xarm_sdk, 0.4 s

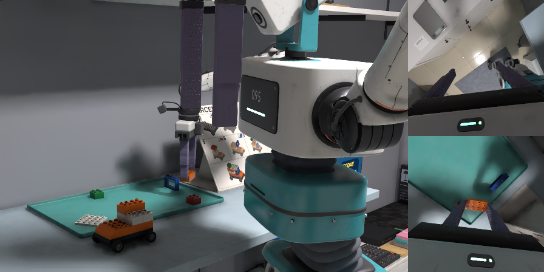R 136 -598 83, 0 0 -100, -52 -86 0, 62. L 372 427 428, 0 0 -100, 0 -100 0, 128. Base. Camera 537 1010 507, -26 -95 -18, -96 27 2
right.set_servo_cartesian([136.5, -598.5, 82.9, 179.9, -0.2, -31.0])
right.set_gripper_position(414)
left.set_servo_cartesian([371.8, 426.7, 428.4, -180.0, -0.1, 0.1])
left.set_gripper_position(850)
base.move(0.0, 0.0, 0.0)

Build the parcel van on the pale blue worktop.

right.set_servo_cartesian([188.3, -514.2, 119.9, 180.0, 0.1, -37.9])
right.set_gripper_position(348)
left.set_servo_cartesian([372.1, 426.9, 428.1, -180.0, -0.1, 0.1])
